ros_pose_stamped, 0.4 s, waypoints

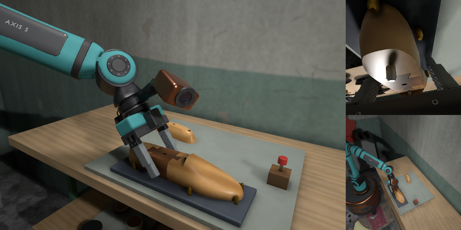R 712 -142 886, 42 -43 -80, 72 70 0, 76. Base. Camera 616 -585 1156, 23 92 -33, 97 -23 3
pose: {position: {x: 0.7123, y: -0.1424, z: 0.8863}, orientation: {x: 0.370, y: 0.874, z: -0.120, w: 0.290}}
gripper: {position: 0.0758}
base: {forward: 0.0000, left: 0.0000, turn_left: 0.000}

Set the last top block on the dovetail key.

pose: {position: {x: 0.7101, y: -0.1344, z: 0.9255}, orientation: {x: 0.370, y: 0.875, z: -0.122, w: 0.287}}
gripper: {position: 0.0718}
base: {forward: -0.0001, left: -0.0001, turn_left: 0.000}
